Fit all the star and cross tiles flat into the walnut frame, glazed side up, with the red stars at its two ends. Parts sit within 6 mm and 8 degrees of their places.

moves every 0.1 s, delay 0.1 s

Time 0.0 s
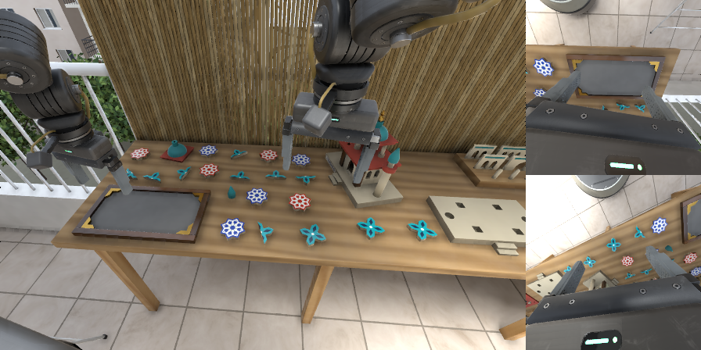C542 R525569327500600500404500528110e558477269 L410596346500600500404500528110e377500300 E516542

hold
R500497500 L500497500
R500491500e500491500 L500490500e500491500
R500482500e500482500 L500482500e500482500
R501475499e500476499 L501475499e500476499
R501473499e500476498 L500473499e501475498
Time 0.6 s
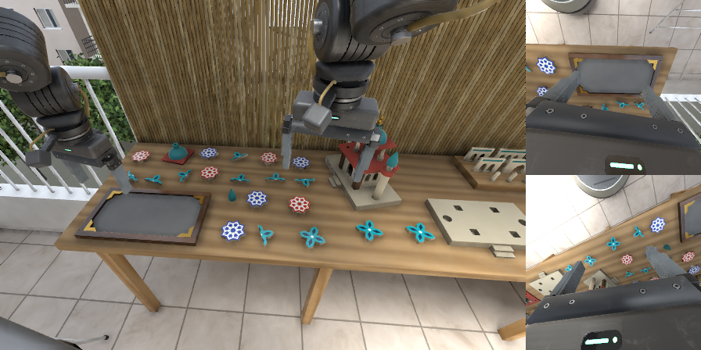C542 R525568327500600500404500528110e558476269 L410596346500600500404500528110e377500299 E516542

R500475500e500477499 L500475499e500476499
R500477500e500478500 L500477500e500478500
R500481500e500479501 L500481500e500480501
R500488500e500483503 L500488500e499485503
hold
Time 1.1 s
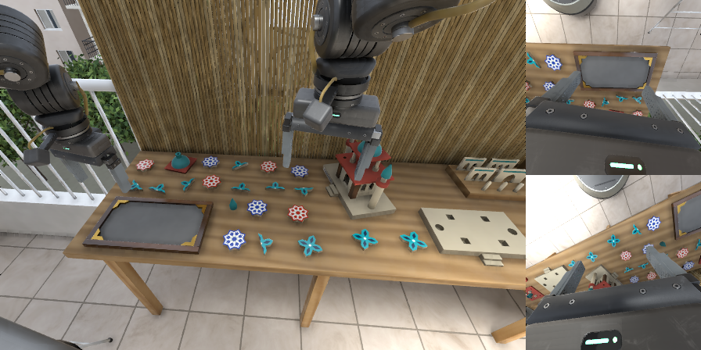C542 R525569327500600500404500528110e558476269 L409596346500600500404500528110e377500299 E516542

hold
hold
hold
hold
B501500501
B506500509
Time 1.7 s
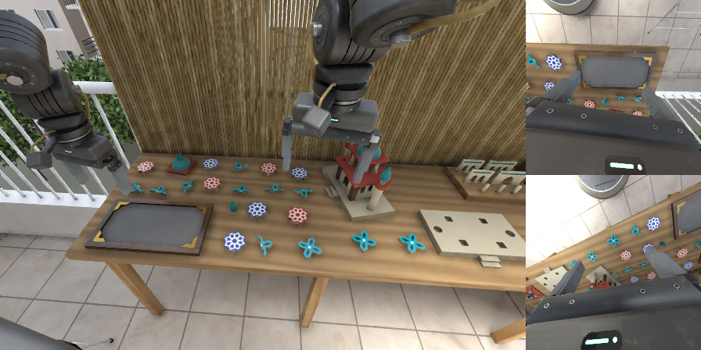C542 R525569327500600500404500528110e558477270 L409596346500600500404500528110e376500300 E516542

B515500523
B525501540
L499502503 B534502553
R498501504 L498502502 B540502562
B543503565
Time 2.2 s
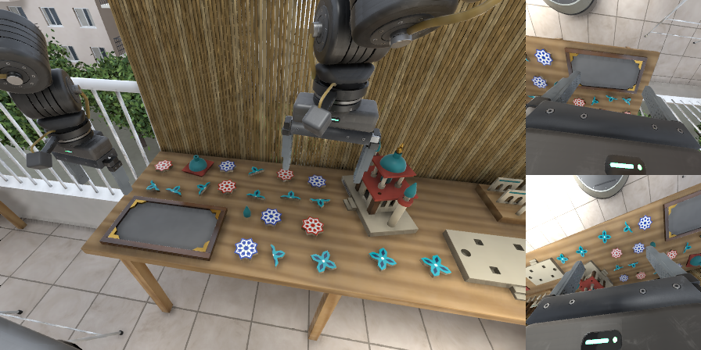C542 R525569327500600500404500528110e557477274 L409596346500600500404500528110e375500299 E516542

B543503567
B540502561
B535502552
B526501541
B516501526
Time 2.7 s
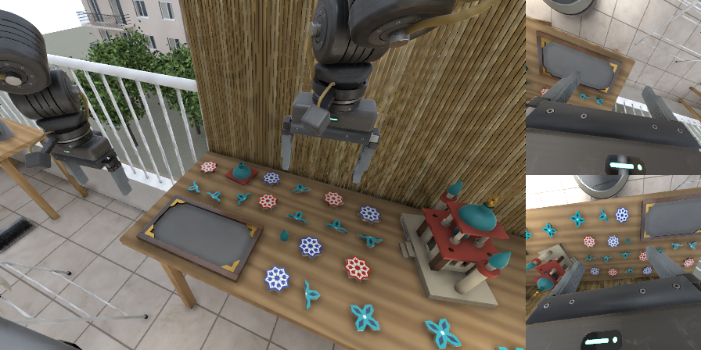C542 R524569327500600500404500528110e557477271 L409597345500600500404500528110e375500298 E516542

R501499496 L501498498 B506500509
B501500494
L502498498 B499500480
B500500468
R503501502 L502501502 B500500456
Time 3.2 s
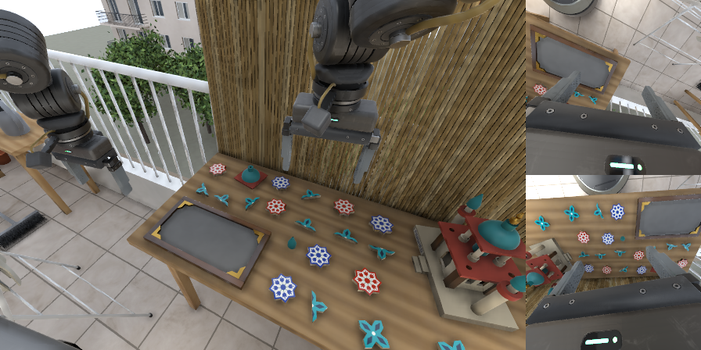C542 R525569327500600500404500528110e559477269 L410596346500600500404500528110e378500302 E516542

L502501502 B500500446
L502500501 B500500438
L502498499 B500500432
R502499498 B500500428
B500500424
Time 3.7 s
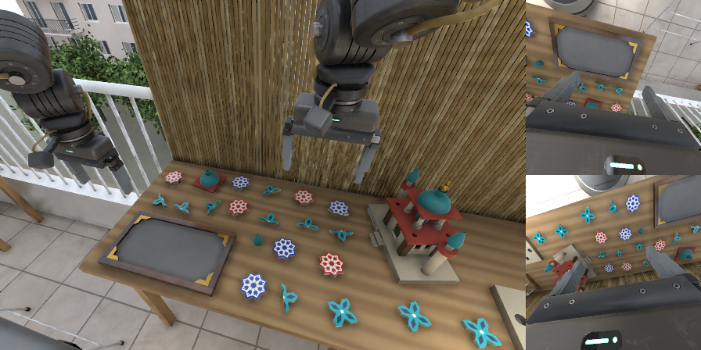C542 R525569327500600500404500528110e560477268 L410597346500600500404500528110e379500303 E516542

B500500424
B500500427
B500500432
B500500437
B500500446
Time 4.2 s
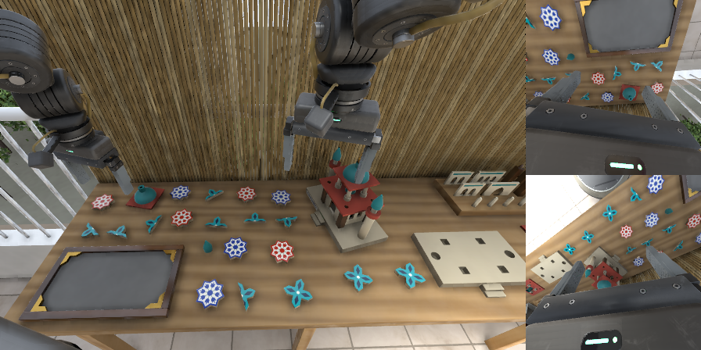C542 R525569327500600500404500528110e559476268 L410596346500600500404500528110e379500302 E516542

B500500455
R498500500 B500500466
L499500499 B500500479
L498500499 B500500491
R498499500
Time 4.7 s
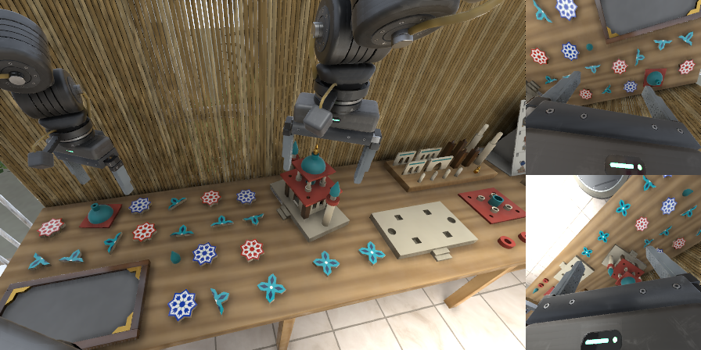C542 R525569327500600500404500528110e558477269 L410596346500600500404500528110e376500300 E516542

hold
hold
hold
hold
E500506
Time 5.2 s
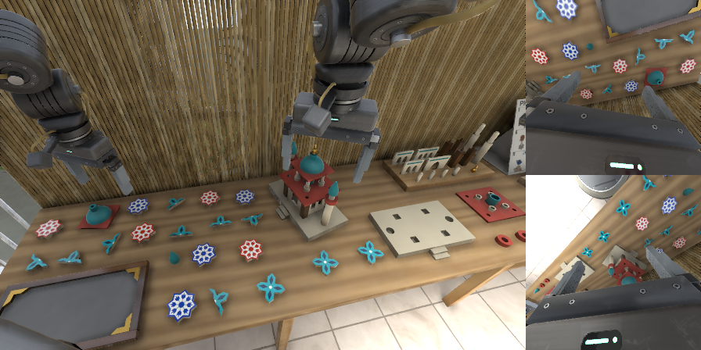C542 R525569327500600500404500528110e558477269 L410597346500600500404500528110e376500300 E516542

E502526
E504548
E505560
E504550
hold
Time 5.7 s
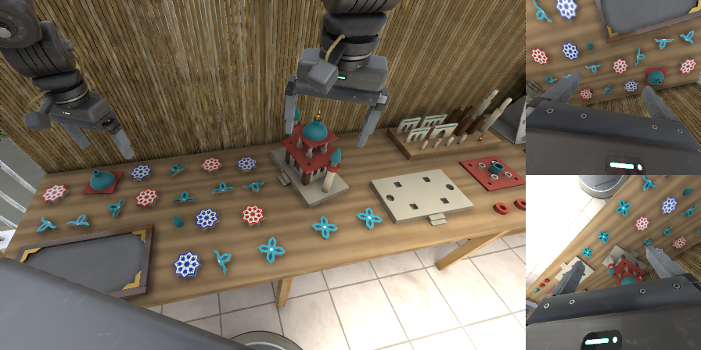C553 R526565329500600500404500529110e558473271 L411593350500600500404500529110e378496304 E517553

hold
hold
hold
hold
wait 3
L498500499500499500500
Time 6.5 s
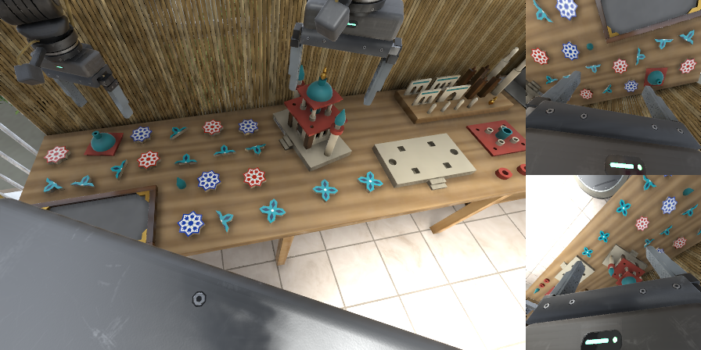C557 R526564330500600500405500530110e559471272 L412591351500600500404500530110e378495305 E517557

L495500499501498500500
L491499498501497499500
L488499498501496499500e491502490
L485500497501494499500e490502488
L482501495501493499500e487503486
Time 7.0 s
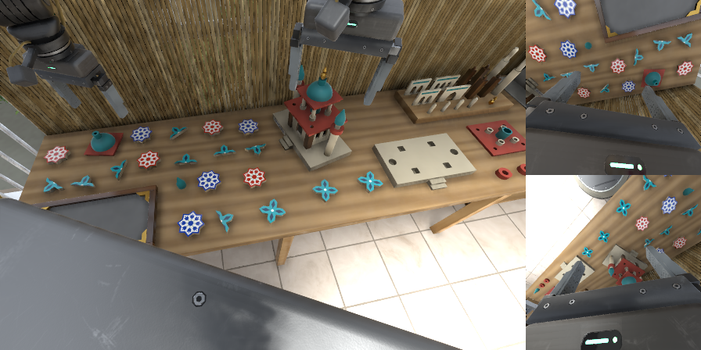C557 R526564330500600500405500530110e559471272 L408591350501600501403501525110e374496301 E517557

L480502494501492498500e484506484
L479504493502491498500e482509482
L478506491502491497500e481512480
L478508489501491497500e480514480
L479511489501490496500e480517480
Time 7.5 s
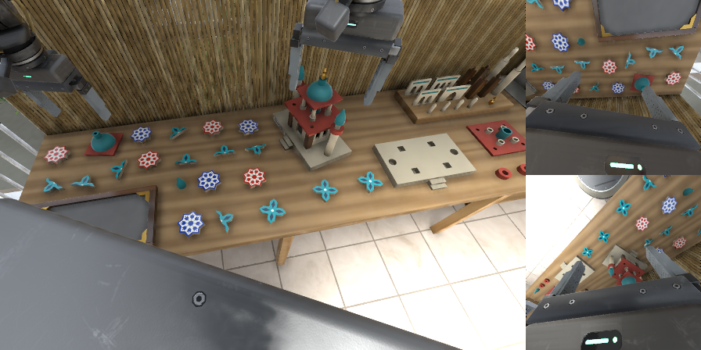C557 R526564330500600500405500530110e559471272 L397593347505600504401505510110e364501292 E517557

L482514488500490495500e479521480
L485518487500490495500
L489521487499491494500
L493524486499491493500e482531485
L498526487498492493500e482535487
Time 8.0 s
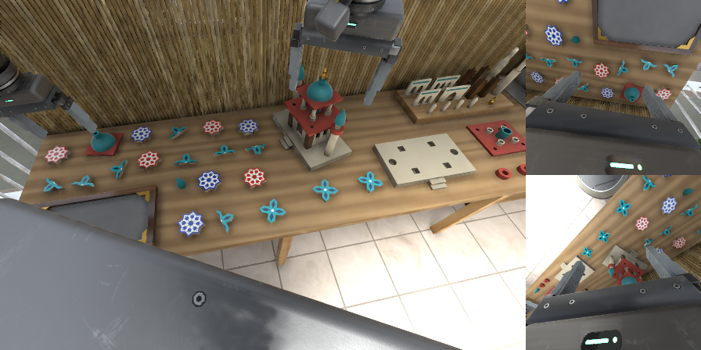C557 R526564330500600500404500530110e559471272 L389602341514599506401515493110e354514282 E517557

L504528488498494493500e485538492
L510530490497495493500e487538496
L516530492497497492500e491539501
L521529494497498493500e494538505
L526528496497500493500e497538510
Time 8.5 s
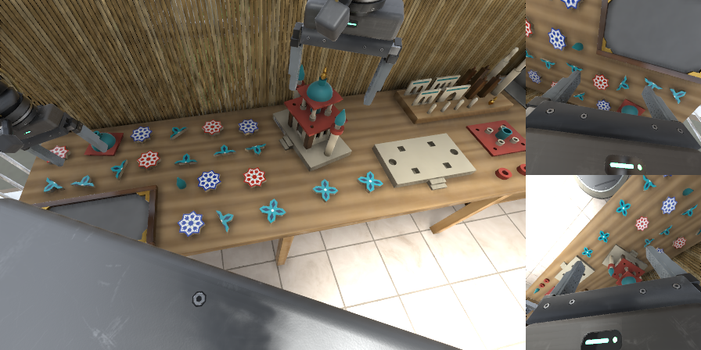C557 R526564330500600500405500530110e559471272 L393617335527596503405527483110e348534281 E517557

L529526497497502494500e500536514
L532524499497503495500e503533519
L533521500497504497500
L534517502497506498500
Re500500501 L533514504498507498500e512520528
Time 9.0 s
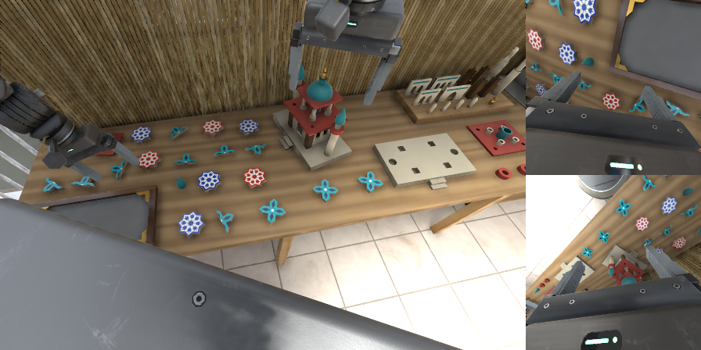C557 R526564330500600500405500530110e559471272 L409629334535593496407534485110e350550291 E517557

L531511505499508500500e512513529
L529507506500509501500e515508531
L526505506500509503500e516504530
L522503507501508504500e517499531
L517500508502508505500e517495529
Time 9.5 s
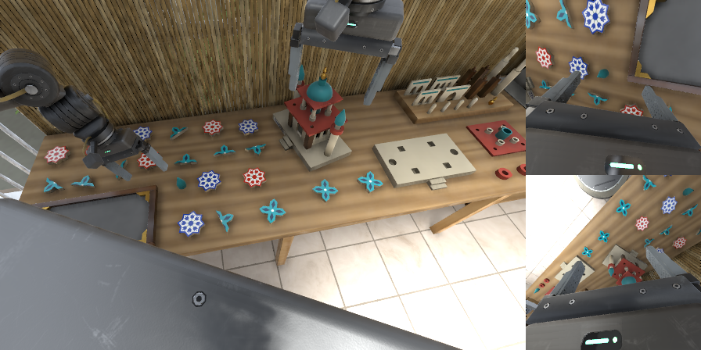C557 R526564330500600500405500530110e559471272 L424634337533594490406533498110e358554306 E517557

L512498509502508506500e517491526
Re500500501 L508496509503507507500e517487524
Re500501499 L506495511503507508500e517484522
L503494511503506508500e516484520
L500492511504505508500e514482516
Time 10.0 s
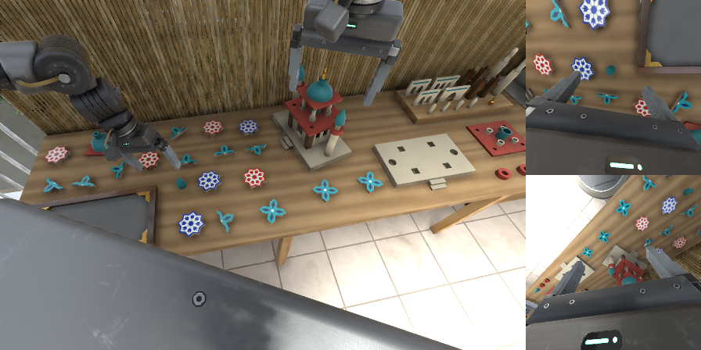C557 R526564330500600500404500530110e559472272 L429633342520598491403521513110e367547318 E517557

L497491510504504507500e513481512
L496491510504504507500e512482511
L495492509503503507500e512482510
L494492509503502506500e510484507
L494492508503502505500e509486505
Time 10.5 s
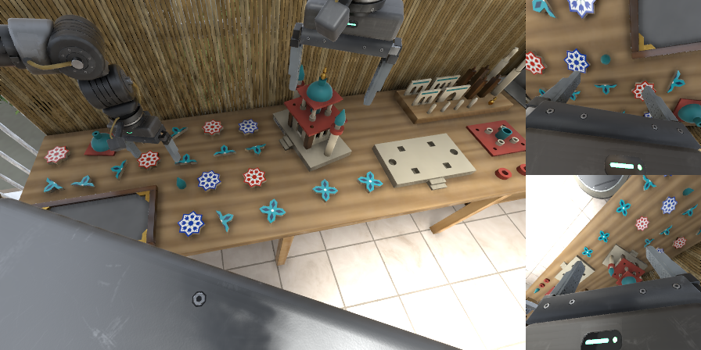C557 R526564330500600500405500530110e559472272 L427629348507600496402507520110e373538324 E517557

L495493507502502505500e507488505
L496495505502501504500e506491504
L497496504e504494502
L499498501501500501500
L500499501
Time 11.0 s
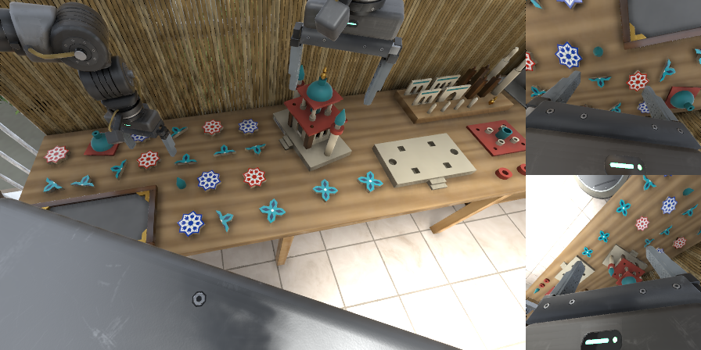C557 R526564330500600500405500530110e559471272 L425626351501600500402501522110e375534325 E517557

hold
hold
hold
R503503501500504500500 L501501500500500500460
R508508501500510500500 L501502501500499500460
R515517503500519500500e517509512 L503505504500498500460
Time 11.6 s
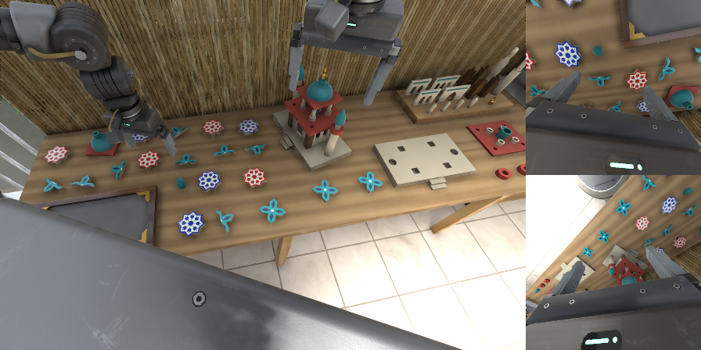C557 R527565330500600500406500533110e560472273 L425626351500600500402500522100e375534325 E517557

R522524505500526500500e525514518 L504507506500497500460
R527528506500532500500e529518521 L505509507500497500460
R528530506500534500500e533522522 L505510507500496501470
R528531506500535500500e533524522 L505510507500496500500
R528530506500534500500e534527521 L505509507500496500500
